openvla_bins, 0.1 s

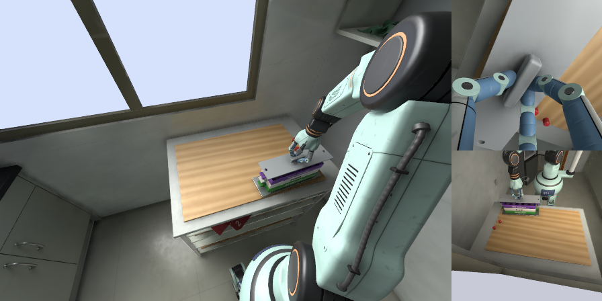R 321 26 703, -5 63 77, -33 -74 58, 9, tips 0 -22 147, 6 5 146, -6 5 146. Base. Camera 1552, 0 -65 -76

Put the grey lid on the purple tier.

128 130 130 127 128 127 1 128 128 128 128 128 128 128 128 128 128 128 128
